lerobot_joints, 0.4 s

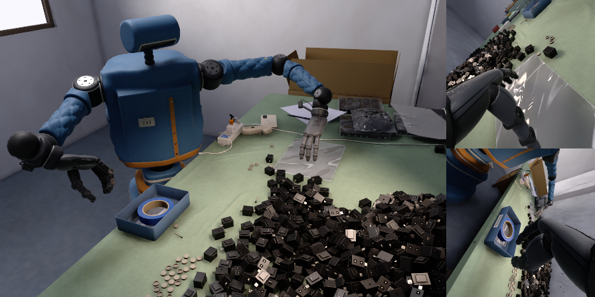R joints 79 32 -28 64 -84 101 74, 665 -248 900, 44 33 -84, -54 84 5, 28, tips 17 24 124, 25 68 125, 6 69 125, -15 69 121. L joints 59 94 -59 91 125 -53 -63, 481 532 779, 3 1 -100, -70 71 -1, 96, tips 16 30 113, 31 -122 113, 6 -123 114, -20 -123 111. Torso joints 195. Camera 1553 -164 1420, -85 27 -44, 32 94 -5
{"right_j1.pos": 79.2, "right_j2.pos": 32.3, "right_j3.pos": -28.0, "right_j4.pos": 64.4, "right_j5.pos": -84.3, "right_j6.pos": 100.8, "right_j7.pos": 73.5, "right_grip.pos": 29, "right_thumb_x.pos": 17.2, "right_thumb_y.pos": 24.3, "right_thumb_z.pos": 123.5, "right_index_x.pos": 25.5, "right_index_y.pos": 68.4, "right_index_z.pos": 124.6, "right_middle_x.pos": 5.6, "right_middle_y.pos": 68.8, "right_middle_z.pos": 124.8, "right_ring_x.pos": -14.5, "right_ring_y.pos": 68.7, "right_ring_z.pos": 121.1, "left_j1.pos": 59.2, "left_j2.pos": 93.6, "left_j3.pos": -59.1, "left_j4.pos": 90.9, "left_j5.pos": 125.3, "left_j6.pos": -53.0, "left_j7.pos": -63.0, "left_grip.pos": 100, "left_thumb_x.pos": 16.4, "left_thumb_y.pos": 30.3, "left_thumb_z.pos": 113.1, "left_index_x.pos": 30.9, "left_index_y.pos": -121.9, "left_index_z.pos": 113.1, "left_middle_x.pos": 5.6, "left_middle_y.pos": -123.4, "left_middle_z.pos": 114.4, "left_ring_x.pos": -19.7, "left_ring_y.pos": -123.1, "left_ring_z.pos": 111.1, "t1.pos": 194.8}

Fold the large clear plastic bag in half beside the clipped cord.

{"right_j1.pos": 79.2, "right_j2.pos": 32.4, "right_j3.pos": -27.9, "right_j4.pos": 64.4, "right_j5.pos": -84.3, "right_j6.pos": 100.8, "right_j7.pos": 73.5, "right_grip.pos": 29, "right_thumb_x.pos": 17.1, "right_thumb_y.pos": 24.4, "right_thumb_z.pos": 123.5, "right_index_x.pos": 25.4, "right_index_y.pos": 68.6, "right_index_z.pos": 124.5, "right_middle_x.pos": 5.6, "right_middle_y.pos": 68.9, "right_middle_z.pos": 124.8, "right_ring_x.pos": -14.8, "right_ring_y.pos": 68.8, "right_ring_z.pos": 121.1, "left_j1.pos": 57.9, "left_j2.pos": 91.3, "left_j3.pos": -60.0, "left_j4.pos": 88.1, "left_j5.pos": 125.9, "left_j6.pos": -52.8, "left_j7.pos": -64.7, "left_grip.pos": 100, "left_thumb_x.pos": 16.5, "left_thumb_y.pos": 30.2, "left_thumb_z.pos": 113.2, "left_index_x.pos": 31.1, "left_index_y.pos": -122.1, "left_index_z.pos": 113.0, "left_middle_x.pos": 5.6, "left_middle_y.pos": -123.1, "left_middle_z.pos": 113.8, "left_ring_x.pos": -20.0, "left_ring_y.pos": -123.3, "left_ring_z.pos": 111.0, "t1.pos": 194.9}
